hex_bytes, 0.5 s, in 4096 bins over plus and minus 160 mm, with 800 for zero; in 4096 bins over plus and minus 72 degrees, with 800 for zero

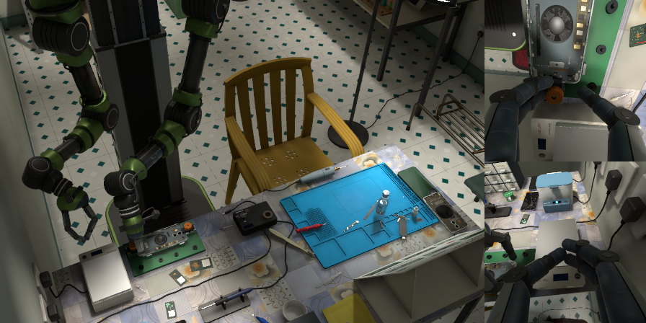R -449 1241 895, 34 58 -74, -91 0 -42, 0, tips 0 -7 142, 12 4 146, -12 5 146. L -310 1338 932, -1 100 0, 42 1 -91, 37, tips 0 25 146, 12 -25 147, -12 -33 148. Base. Camera 1398, 1 72 70, 100 -1 0

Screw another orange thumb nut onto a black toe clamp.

8017FE803800800800FFF8009537258006E374E8006D874E75978C8137FB80163AC0E8008008008007CE80F8007FF801804806804
